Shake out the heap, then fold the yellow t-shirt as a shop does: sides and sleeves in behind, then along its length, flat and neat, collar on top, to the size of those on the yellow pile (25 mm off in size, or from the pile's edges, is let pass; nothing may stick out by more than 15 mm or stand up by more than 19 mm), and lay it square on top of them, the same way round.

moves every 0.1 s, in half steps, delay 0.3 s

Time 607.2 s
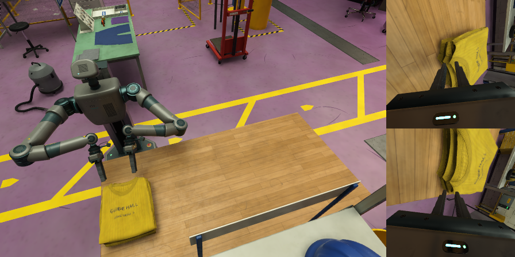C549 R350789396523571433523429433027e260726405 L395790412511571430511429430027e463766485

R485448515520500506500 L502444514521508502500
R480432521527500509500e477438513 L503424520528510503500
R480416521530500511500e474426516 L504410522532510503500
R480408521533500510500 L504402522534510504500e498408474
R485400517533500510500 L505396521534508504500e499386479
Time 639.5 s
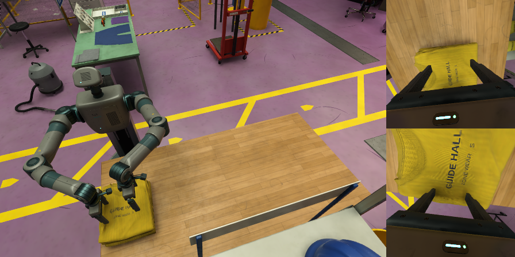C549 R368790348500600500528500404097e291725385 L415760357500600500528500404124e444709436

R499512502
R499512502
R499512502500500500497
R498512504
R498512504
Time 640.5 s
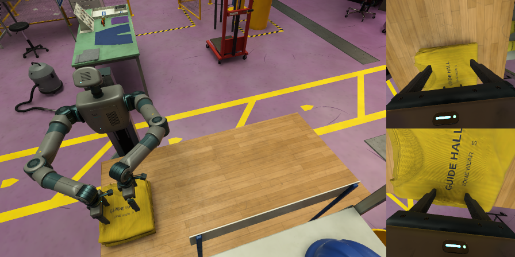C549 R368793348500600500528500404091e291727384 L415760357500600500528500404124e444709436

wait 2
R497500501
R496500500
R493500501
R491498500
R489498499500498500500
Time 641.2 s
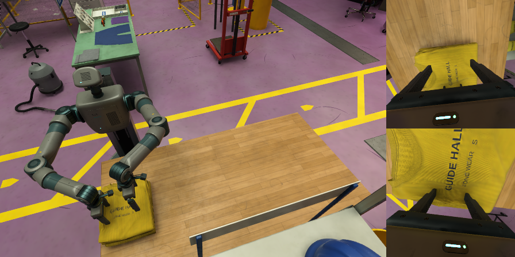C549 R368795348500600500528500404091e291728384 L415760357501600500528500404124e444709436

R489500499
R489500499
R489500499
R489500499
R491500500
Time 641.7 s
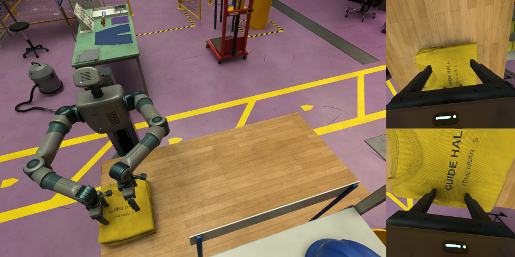C549 R366795347500600500529500404091e289728384 L415760357500600500528500404124e444709436

R493500501
hold
hold
hold
hold
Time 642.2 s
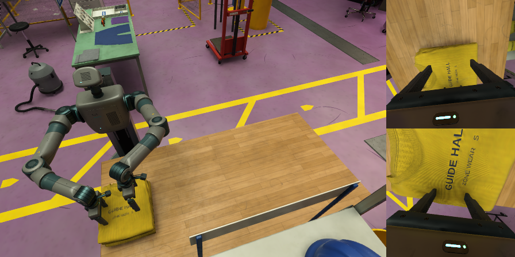C549 R365795347500600500529500404091e288728384 L415760357500600500528500404124e444709436

R497486501
R496472500
R493450501
R488436498500502500500
R479426496
R470424493
R463424492
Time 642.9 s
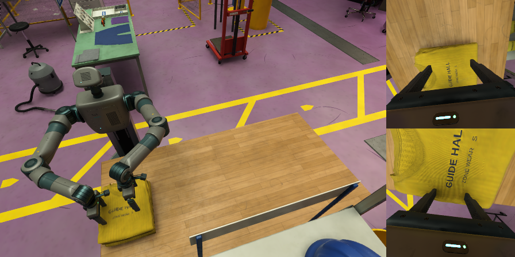C549 R364791346500600500529500404091e288726384 L415761357500600500528500404124e444709436

R462424491
R462424491
R462424491
R462424491
R462426491
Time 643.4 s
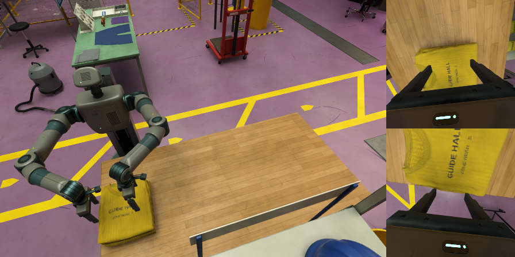C549 R358777345500600500528500404091e284719385 L415760357501600500528500404124e444709436

R466436491e491464509
R473450495
R483466498
hold
hold
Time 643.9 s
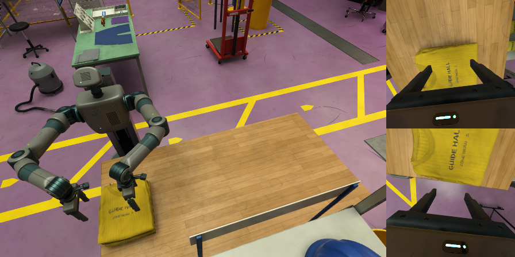C549 R351763342500600500528500404091e280712386 L415760357501600500528500404124e444709436

hold
hold
R502512492500500500497
R505528482500500500497
R509554466
R512572452500498500497
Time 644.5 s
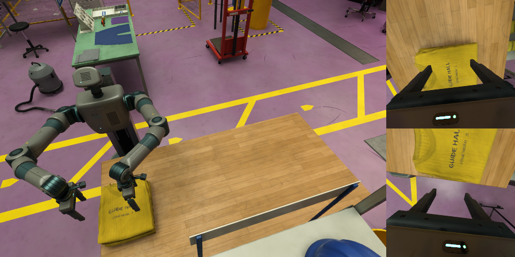C549 R350760342500600500528500404091e279709387 L415760357501600500528500404124e444709436

R513584444
R513588439498500499497
R515590440
R514590442497500501497
R513594448
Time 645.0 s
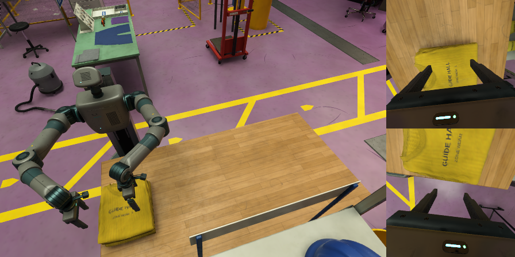C549 R352770335500600501529501404085e284715386 L415760357501600500528500404124e444709436

R512596459497500501497
R510586472
R507570483498500499497
R504544493
R501522498498500499497
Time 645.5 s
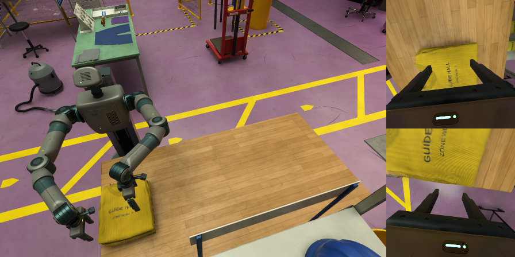C549 R355790323500600501529501404076e295725385 L415760357501600500528500404124e444708436

hold
R498502504500500500497
R498500504500500500500
R498498504500500500497
hold
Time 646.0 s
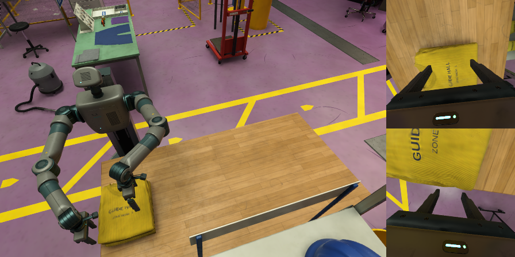C549 R356798321500600500529500404070e298731385 L415760357501600500528500404124e444708436

R498496504500500500497
hold
R502498505500500500497
R506498505
R510498507500500500496
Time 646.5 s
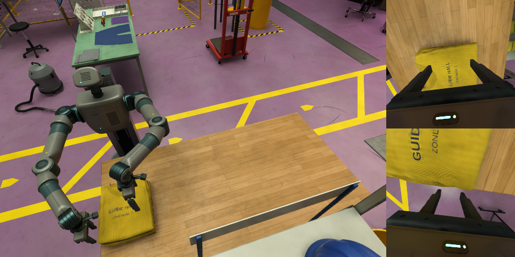C549 R356798321500600500529500404061e298731385 L415760357501600500528500404124e444709436

R511498508
R511498508
R511498508
R511498508
R513498509
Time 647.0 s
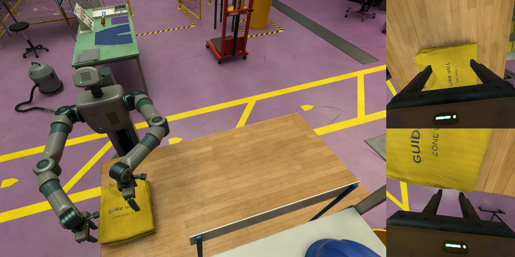C549 R357798322500600500529500404054e300731386 L415760357501600500528500404124e444709436

R514498507
R514498507
R514496507
R511496508
R511496508
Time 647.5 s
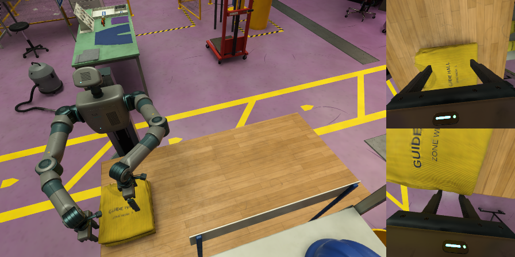C549 R360798323500600500529500404054e302731386 L415760357501600500528500404124e444709436

R511498508
R511498508
R511498508
R510498507
hold
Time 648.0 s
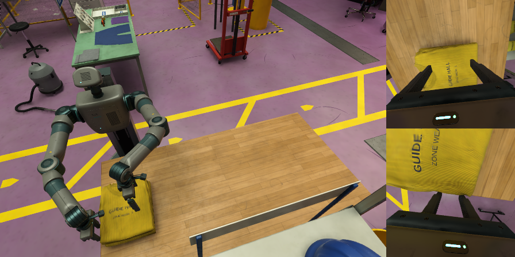C549 R362798324500600500529500404054e304731387 L415760357501600500528500404124e444709436

R502498505
hold
hold
hold
hold
R497498505
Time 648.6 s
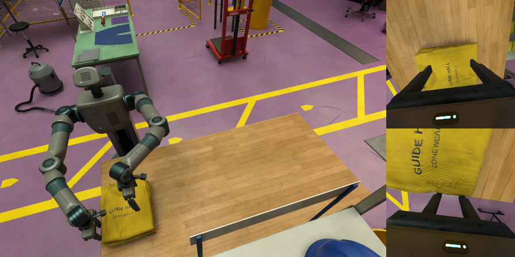C549 R364798324500600500529500404054e306731387 L415760357501600500528500404124e444708436

hold
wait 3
R500498504
R503498506498500499500
R506498505
R506498505
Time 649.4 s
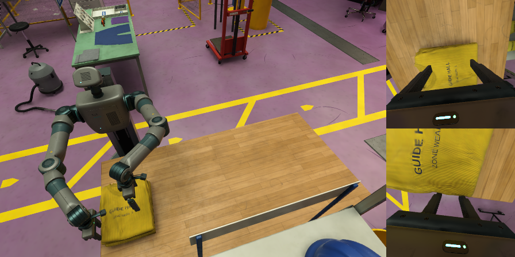C549 R364798324500600500529500404054e306731387 L415760357500600500528500404124e444709436

R506498505
R508498506
R506498505
hold
hold
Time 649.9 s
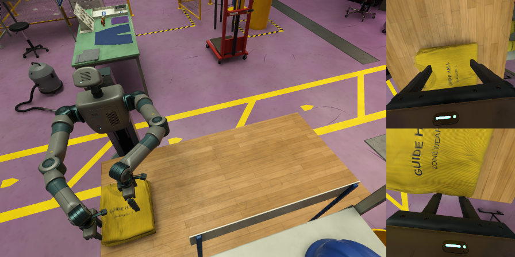C549 R365798325500600500529500404054e306731387 L415760357501600500528500404124e444709436

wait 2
R500498504
R502498505
R504498505
R506498505
R506498505
R508498506
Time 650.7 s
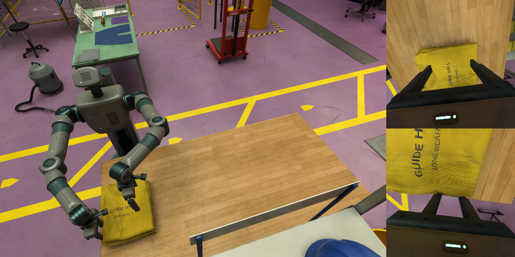C549 R366798325500600500529500404054e307731387 L415760357501600500528500404124e444709436

R506498505500502500500
hold
R502498505
hold
hold
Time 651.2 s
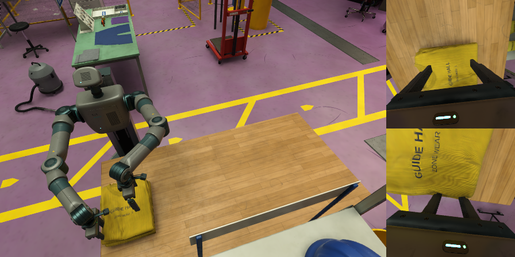C549 R368798325500600500528500404054e309731388 L415760357501600500528500404124e444709436

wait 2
R490498502
R480498499
R475498496
R473498495500498500500
R473498495
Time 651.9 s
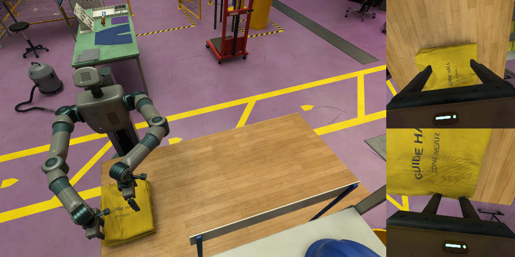C549 R368798326500600500528500404054e309731388 L415760357500600500528500404124e444709436

R471498496
R471498496
R471498496
R473498495
R471498494
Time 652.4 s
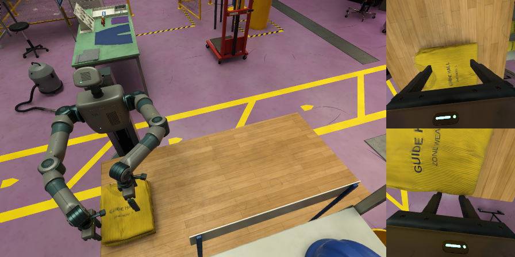C549 R363798324500600500528500404054e305731387 L415760357500600500528500404124e444709436

R473498495
R474498498
R480498499
hold
hold
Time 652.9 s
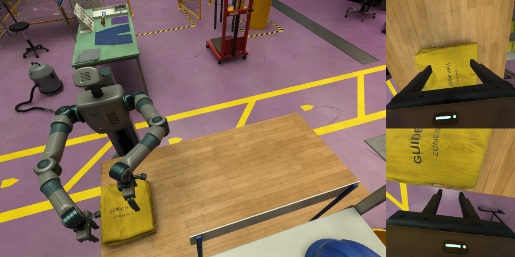C549 R359798322500600500529500404054e300731386 L415760357500600500528500404124e444709436

hold
hold
R497482505
R496466507
R495440509
R495424513500500500540
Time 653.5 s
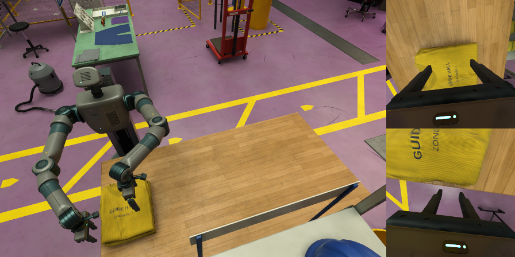C549 R356798322500600500529500404054e298731385 L415760357500600500528500404124e444709436

R500414522502500501540
R506414532502500501539
R513416545
R518420552
R521422556
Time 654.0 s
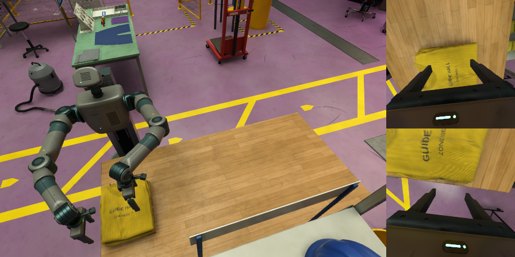C549 R356786324500600500529500404096e297725386 L415760357501600500528500404124e444708436

R521424558
R523422559500500500500
R523426559
R521434551
R515448541
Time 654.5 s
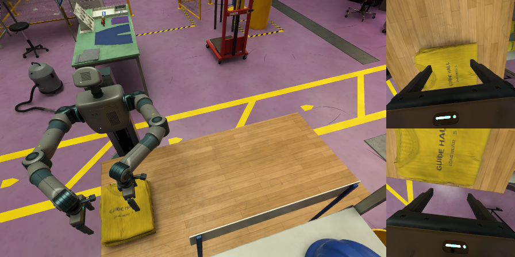C549 R359772332500600500528500404110e295716386 L415760357500600500528500404124e444709436

R509466527
hold
hold
R500496504
hold
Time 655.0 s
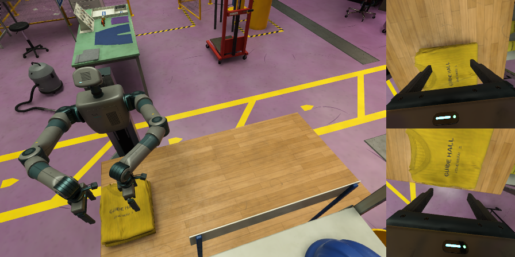C549 R363760341499600500528500404110e294710388 L415760357500600500528500404124e444709436

hold
R505510496500500500497
R511524488500500500497
R520546474500500500497
R529560466
R533572458498500499497
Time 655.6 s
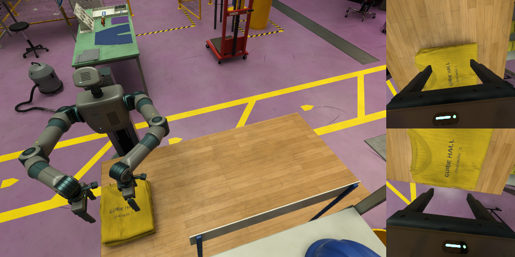C549 R364760341500600500528500404107e294709388 L415760357501600500528500404124e444709436

R536576458
R536578456498500499497
R534574457
R530564464498500499497
R524550472
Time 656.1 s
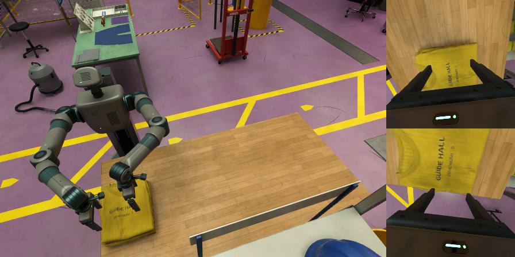C549 R369771335500600501528501404101e304716388 L415760357501600500528500404124e444709436

R514532482498500499497
hold
R500506500498500499497
hold
R495500506497500501497
